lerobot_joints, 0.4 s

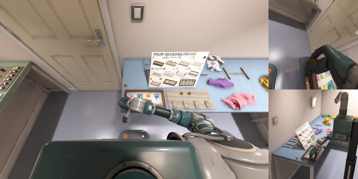R joints 21 32 -71 120 17 -60 22, 316 72 834, 0 0 -100, 57 83 0, 13, tips 17 35 123, 23 59 124, 6 66 125, -10 43 56, -22 42 51. Torso joints 792. Base. Head 0 62. Camera 117 -3 1494, 47 0 -88, 0 -100 0
{"j1.pos": 20.7, "j2.pos": 31.7, "j3.pos": -70.8, "j4.pos": 120.0, "j5.pos": 16.9, "j6.pos": -60.5, "j7.pos": 21.6, "grip.pos": 13, "thumb_x.pos": 17.1, "thumb_y.pos": 34.7, "thumb_z.pos": 122.9, "index_x.pos": 23.0, "index_y.pos": 58.9, "index_z.pos": 124.1, "middle_x.pos": 6.4, "middle_y.pos": 66.3, "middle_z.pos": 125.3, "ring_x.pos": -10.0, "ring_y.pos": 42.6, "ring_z.pos": 56.1, "little_x.pos": -21.8, "little_y.pos": 41.9, "little_z.pos": 51.1, "t1.pos": 792.2, "forward.pos": 0.0, "left.pos": 0.0, "turn_left.pos": 0.0, "pan.pos": 0.0, "tilt.pos": 61.9}

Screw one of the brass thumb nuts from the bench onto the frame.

{"j1.pos": 2.9, "j2.pos": 16.8, "j3.pos": -62.3, "j4.pos": 119.3, "j5.pos": -19.3, "j6.pos": -82.6, "j7.pos": 53.1, "grip.pos": 0, "thumb_x.pos": 17.2, "thumb_y.pos": 47.4, "thumb_z.pos": 118.8, "index_x.pos": 22.8, "index_y.pos": 54.9, "index_z.pos": 122.8, "middle_x.pos": 5.6, "middle_y.pos": 54.2, "middle_z.pos": 120.3, "ring_x.pos": -10.1, "ring_y.pos": 42.8, "ring_z.pos": 55.9, "little_x.pos": -21.5, "little_y.pos": 41.9, "little_z.pos": 51.0, "t1.pos": 792.3, "forward.pos": 0.2, "left.pos": 0.0, "turn_left.pos": 0.0, "pan.pos": 0.0, "tilt.pos": 61.9}
